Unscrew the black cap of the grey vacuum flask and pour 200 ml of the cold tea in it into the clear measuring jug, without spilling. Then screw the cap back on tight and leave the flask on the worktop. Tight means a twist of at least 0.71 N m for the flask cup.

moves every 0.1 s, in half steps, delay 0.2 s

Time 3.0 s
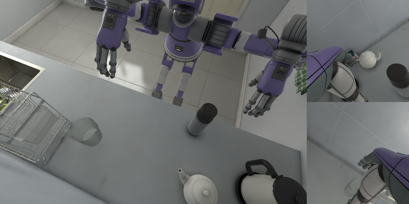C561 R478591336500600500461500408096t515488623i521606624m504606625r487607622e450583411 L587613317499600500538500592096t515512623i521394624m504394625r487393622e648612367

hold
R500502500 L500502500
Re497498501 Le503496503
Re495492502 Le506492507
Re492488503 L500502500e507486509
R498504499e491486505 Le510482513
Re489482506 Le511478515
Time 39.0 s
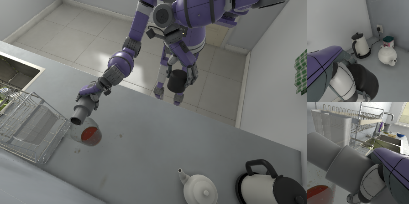C561 R426671336478589461403482515046t515513625i520578624m504570625r487575622e475656422 L528620340491596472418509557065t516493624i521414625m504412625r488418621e581550364

hold
hold
hold
hold
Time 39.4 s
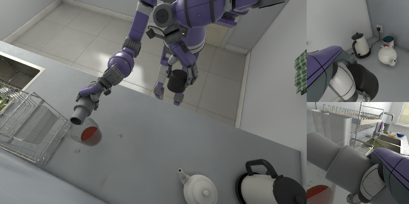C561 R426670336478589461403482515046t515513625i520578624m504570625r487575622e475656422 L528620340491596472418509557065t516493624i521414625m504412625r488418621e581550364

hold
hold
hold
hold
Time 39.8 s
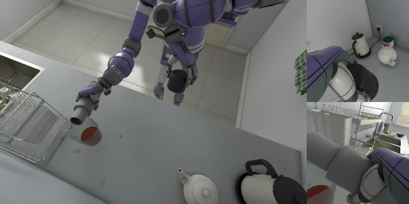C561 R426670336478589461403482515046t515513625i520578624m504570625r487575622e475656422 L528620340491596472418509557065t516493624i521414625m504412625r488418621e581550364

hold
Lt503439477
hold
hold
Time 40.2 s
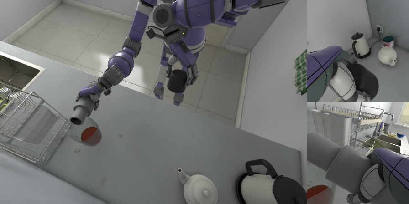C561 R426670336478589461403482515046t515513625i520578624m504570625r487575622e475656422 L528620340491596472418509557065t516493624i521414625m504412625r488418621e581550364

hold
hold
hold
hold
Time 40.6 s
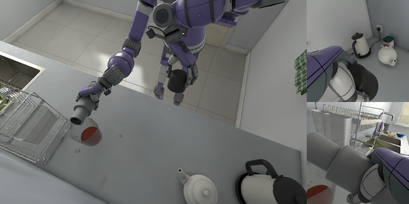C561 R426670336478589461403482515046t515513625i520578624m504570625r487575622e475656422 L528620340491596472418509557065t515493624i522414625m504412625r488418621e581550364

hold
hold
hold
hold
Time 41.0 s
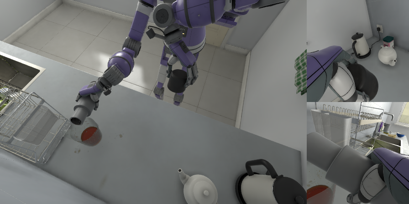C561 R426670336478589461403482515046t515513625i520578624m504570625r487575622e475656422 L528620340491596472418509557065t515493624i522414625m504412625r488418621e581550364

hold
hold
hold
hold
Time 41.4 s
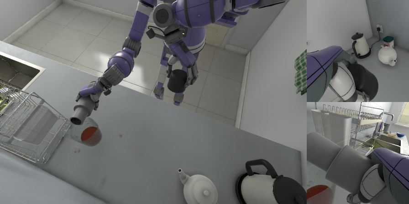C561 R426670336478589461403482515046t515513625i520578624m504570625r487575622e475656422 L528620340491596472418509557065t515493624i522414625m504412625r488418621e581550364

hold
hold
Lt506439477
hold
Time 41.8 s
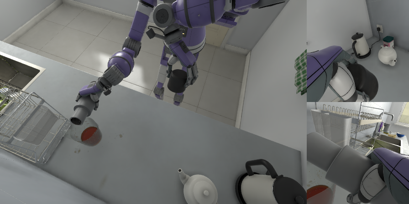C561 R426670336478589461403482515046t515513625i520578624m504570625r487575622e475656422 L528620340491596472418509557065t515493624i522414625m504412625r488418621e581550364

hold
hold
hold
hold
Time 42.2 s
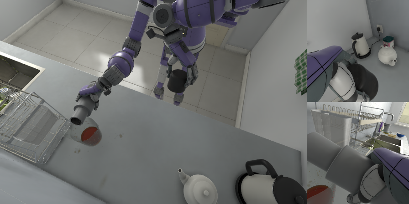C561 R426670336478589461403482515046t515513625i520578624m504570625r487575622e475656422 L528620340491596472418509557065t515493624i522414625m504412625r488418621e581550364

hold
R502498501500500500500
R509496499494500500500
R520494499487500499500
